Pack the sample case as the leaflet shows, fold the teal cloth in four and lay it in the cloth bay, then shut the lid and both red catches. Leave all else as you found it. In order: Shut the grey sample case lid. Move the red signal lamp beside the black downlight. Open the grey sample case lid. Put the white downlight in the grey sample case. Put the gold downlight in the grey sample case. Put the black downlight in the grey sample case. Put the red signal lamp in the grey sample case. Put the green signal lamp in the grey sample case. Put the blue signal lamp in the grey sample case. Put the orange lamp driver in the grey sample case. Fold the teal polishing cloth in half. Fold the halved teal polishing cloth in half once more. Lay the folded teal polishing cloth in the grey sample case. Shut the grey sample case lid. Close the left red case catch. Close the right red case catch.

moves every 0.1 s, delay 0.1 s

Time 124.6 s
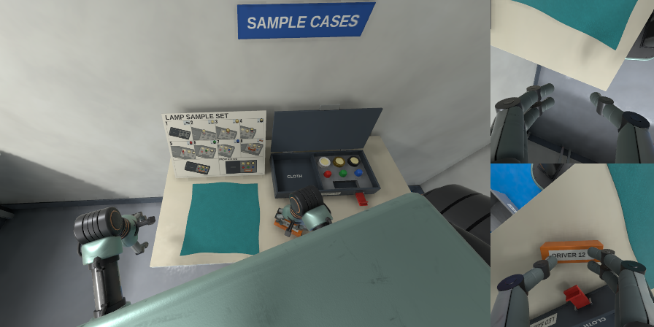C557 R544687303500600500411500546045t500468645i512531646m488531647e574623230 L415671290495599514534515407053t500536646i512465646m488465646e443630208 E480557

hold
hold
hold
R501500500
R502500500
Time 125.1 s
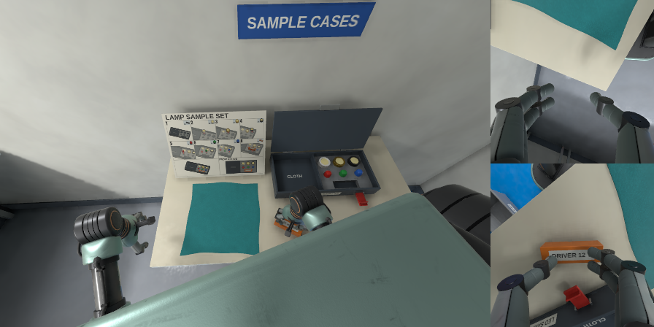C557 R544687303500600500411500545045t500468645i512531646m488531647e574623230 L415671290495599514534515407053t500536646i512465646m488465646e443630208 E480557

hold
hold
hold
Rt500491500i500508500m500508500
R500500499t500483500i500517500m500517500
Rt500476500i500524500m500524500
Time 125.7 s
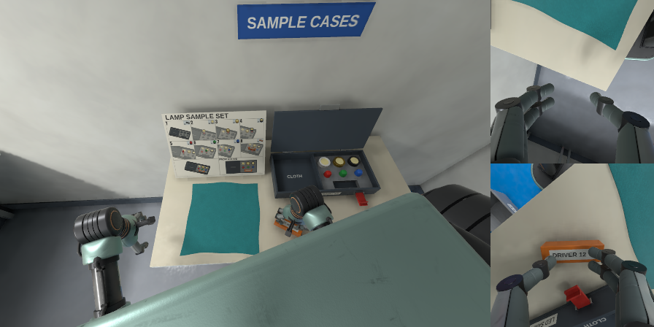C557 R544687303500600500411500546052t500465645i512534647m488534647e575623230 L415671290495599514534515407053t500536646i512465646m488465646e443630208 E480557

Rt500474500i500528500m500528500
Rt500471500i500528500m500528500
Rt500481500m500520499
Ri500511499
Rt500496499
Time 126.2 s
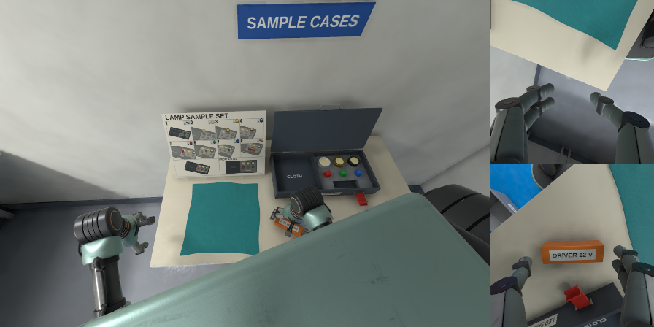C557 R544688303500600500411500545126t500428646i512571647m488571647e575623230 L415671290495599514534515407053t500536646i512465646m488465646e443630208 E480557

Rt500498500
Rt500499500
hold
hold
R500503499500501500500
R500511499
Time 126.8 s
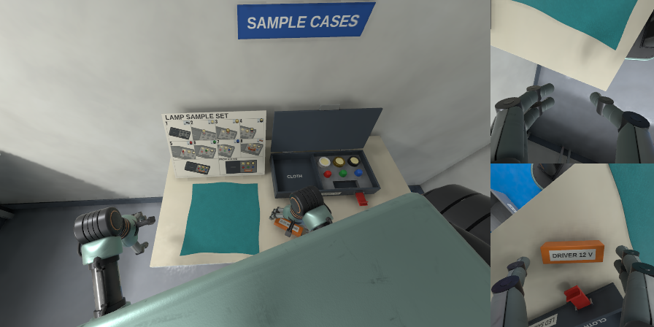C557 R544688303500600500411500546126t500426646i512573647m488573647e575623230 L415671290495599514534515407053t500536646i512465646m488465646e443630208 E480557

R500515499
R500514499
R500509499
hold
hold
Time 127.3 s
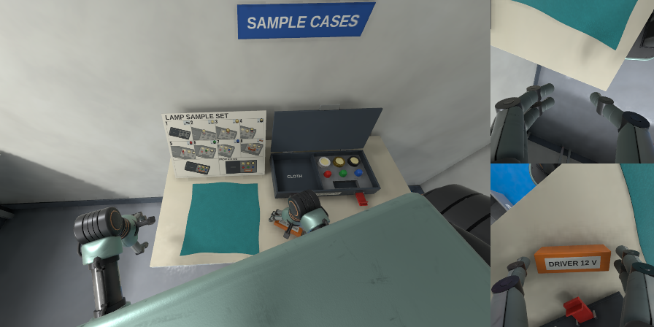C557 R544694303500600500411500546126t500426646i512573647m488573647e573623230 L415671290495599514534515407053t500536646i512465646m488465646e443630208 E480557

R500500499
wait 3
Rt500508500i500491500m500491500
Rt500512500i500488500m500488500
Ri500488500m500488500
Rt500508499i500496499m500496499
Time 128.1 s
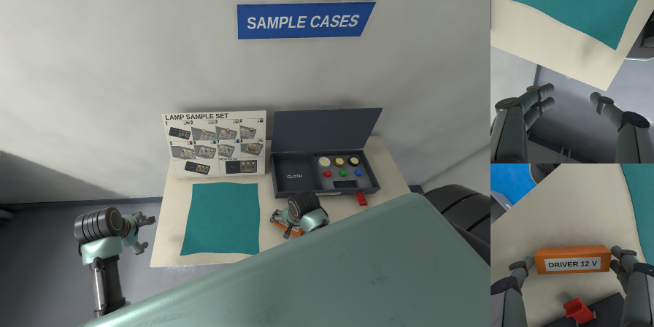C557 R544694303500600500411500546111t500435646i512563647m488563647e573623230 L415671290495599514534515407053t500536646i512465646m488465646e443630208 E480557

Rt500503500
Rt500501502i500496501m500496501
Rt500506503i500490502m500490502
R500499500t500512503i500486502m500486502
R500494500t500514502i500489502m500489502
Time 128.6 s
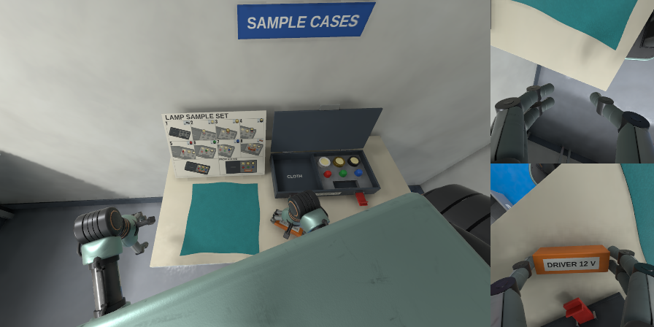C557 R544694303501600500411500546106t500436647i512560647m488560647e573623230 L415671290495599514534515407053t500536646i512465646m488465646e443630208 E480557

R501484499t500517501i500487501m500487501
R503472501
R506462503i500486501m500486501
R515463509500498500500
R527475516499494500500
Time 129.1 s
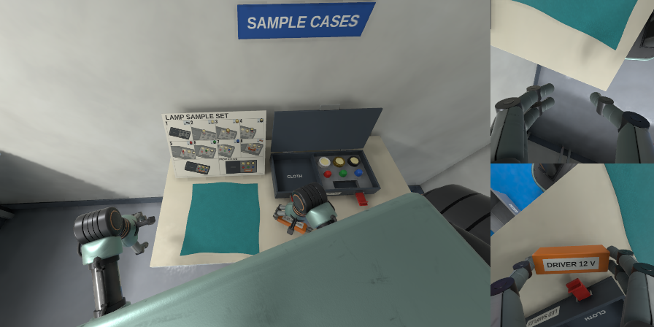C557 R546681304500600501411500546105t500437646i512559647m488559647e578622231 L415671290495599514534515407053t500536646i512465646m488465646e443630208 E480557

R536486522499491501500
R541493526500490501500
R542497526500491500500
R543499527500491500500
R544499528500490500500
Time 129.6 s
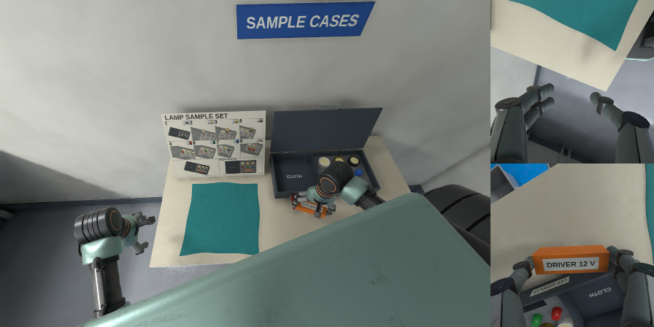C557 R565676317500600500405500531105t500437646i512559647m488559647e611607253 L414671289494599514534515407053t500536646i512465646m488465646e442630207 E480557

R545499528500489500500
R546498529500489500500
R546498529500490500500
R546498529501490500500
R545498527501490500500
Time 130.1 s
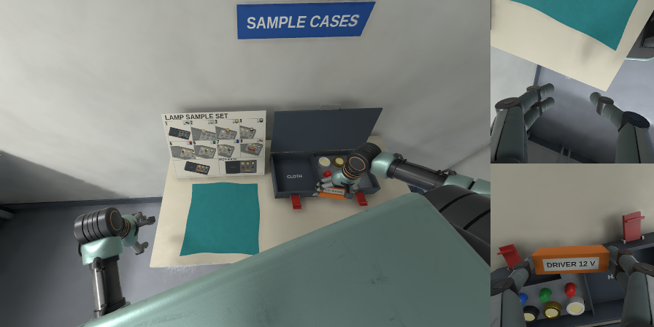C557 R590676333499600499401499513105t500437646i512559647m488559647e627582272 L414671289495599514534515407053t500536646i512465646m488465646e442630207 E480557

R546499528500490499500
R543503527500490499500
R537509523500491500500
R524516514501494500500
R510520505501498499500
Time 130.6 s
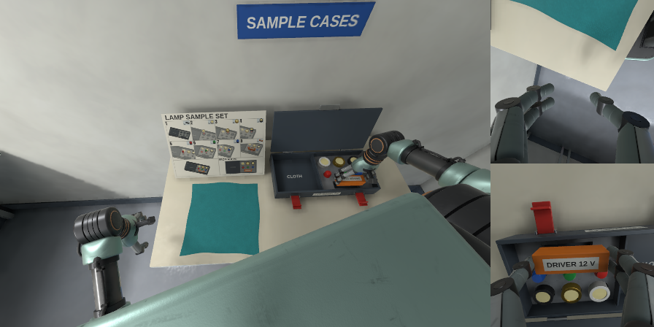C557 R612679347499600499400499496105t500437646i512559647m488559647e626584277 L414671289495599514534515407053t500536646i512465646m488465646e442630207 E480557

R502514500
hold
R499499498
R499499498
hold
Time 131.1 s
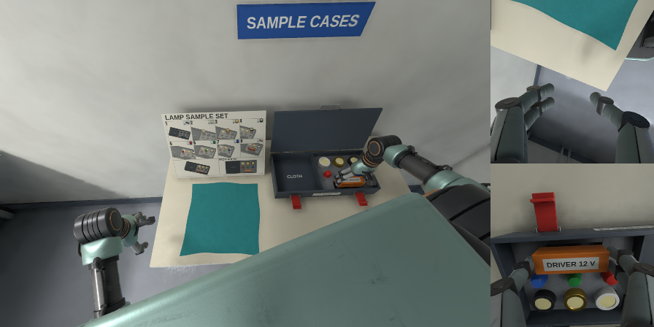C557 R614684348500600499400500495105t500437646i512559647m488559647e622592277 L414671289495599514534515407053t500536646i512465646m488465646e443630207 E480557

hold
hold
hold
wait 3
R499497498
hold
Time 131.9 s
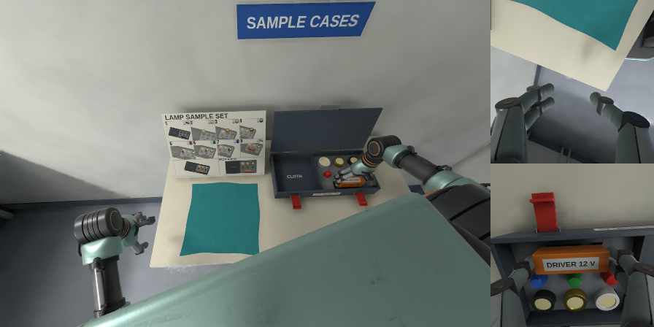C557 R614684348500600500400500495105t500437646i512559647m488559647e621592276 L414671289495599514534515407053t500536646i512465646m488465646e443630207 E480557

R499498499
hold
hold
R499503500500499500500
R499507500
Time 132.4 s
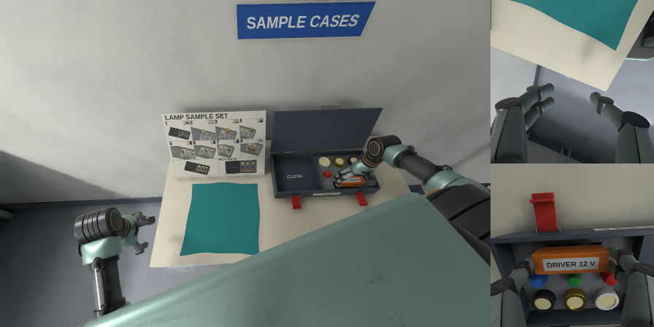C557 R613684348500600500400500495105t500437646i512559647m488559647e621592276 L414671289494599514534515407053t500536646i512465646m488465646e443630207 E480557

R499509499
R499508499
R500509498
R500512498
R500509499
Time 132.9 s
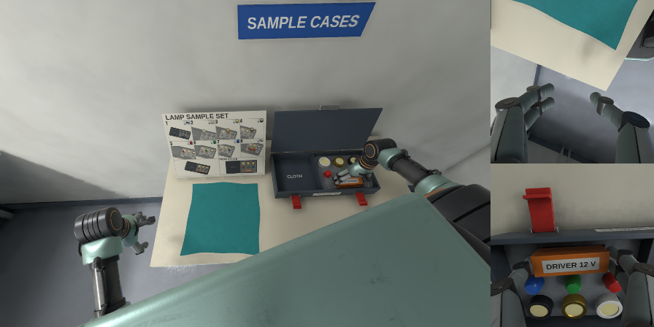C557 R614689349501600500400501494105t500437646i512559647m488559647e619597277 L415671290495599514534515407053t500536646i512465646m488465646e443630208 E480557

R501506499
hold
R501503498
hold
hold
R502496498
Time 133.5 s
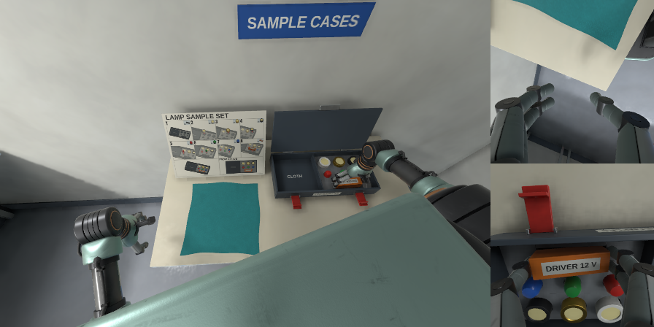C557 R613690349501600500400501494105t500437646i512559647m488559647e617599277 L415671290495599514534515407053t500536646i512465646m488465646e443630208 E480557

R502491498
R502487499500500503500
R501485499
R500489498
R499494498
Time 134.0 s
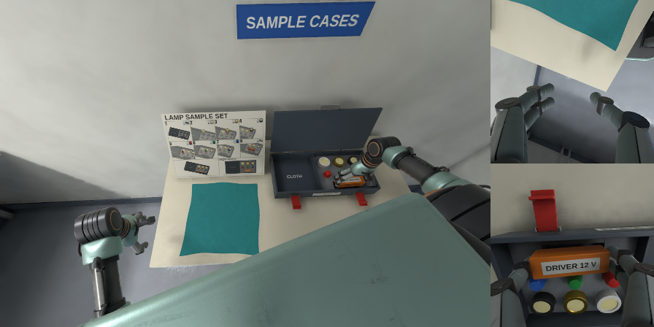C557 R614686348499600500400499494105t500436646i512559647m488559647e620593276 L414671289494599514534515407053t500536646i512465646m488465646e442630207 E480557

hold
hold
hold
R499500499500501504500
R498501499501501508500
R499500499501500506500
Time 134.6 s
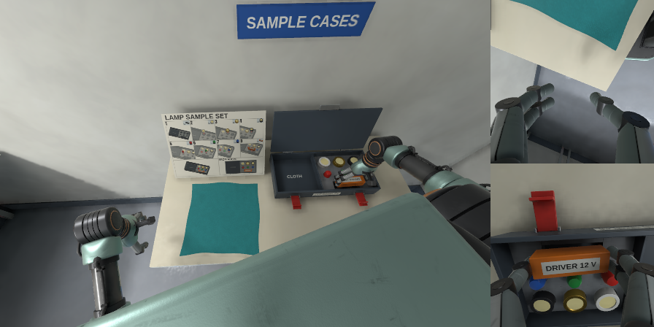C557 R614685348496600499400496495105t500436646i512559647m488559647e621592277 L414671289495599514534515407053t500536646i512465646m488465646e443630207 E480557

R499499498
hold
hold
R500503499
R499507499
